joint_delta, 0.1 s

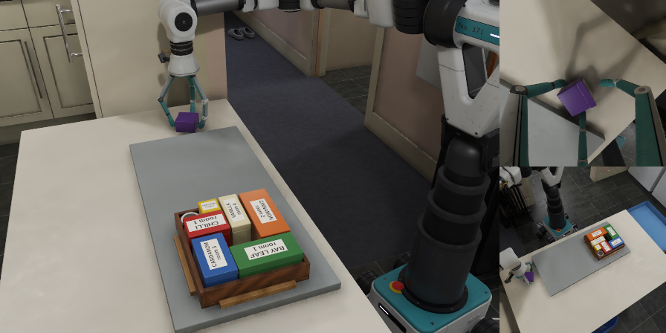R joints 76 79 -73 77 -93 87 4, 508 -558 21, 0 0 -100, -99 11 0, 79, tips 0 -46 199, 39 23 199, -40 23 199. Torso joints 292. Base. Camera 920 570 645, -40 -73 -55, -88 48 -1

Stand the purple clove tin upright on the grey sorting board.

R500500500500500500500491t500505500i496498500m504498500 B500500500
